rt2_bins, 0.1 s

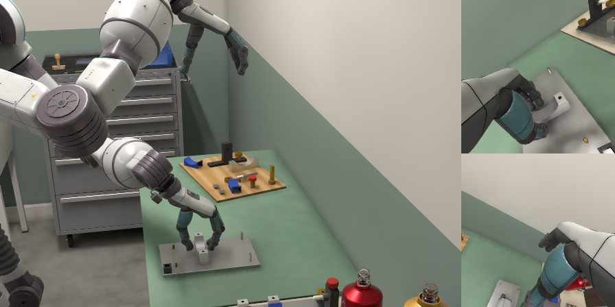R 700 -122 523, 0 0 -100, 100 0 0, 119, tips 21 -14 152, 30 130 154, 6 130 155. L 653 -171 40, 0 -1 -100, -99 -15 0, 37, tips 22 -29 153, 34 -87 154, 9 -87 154. Camera 699 -1644 892, 3 93 -37, 100 -3 -2

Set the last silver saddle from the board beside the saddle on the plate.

0 128 128 128 128 128 128 0 128 128 128 128 128 128 128 128 128 128 129 137 128 128 126 172 128 128 128 128 128 128 128 128 128
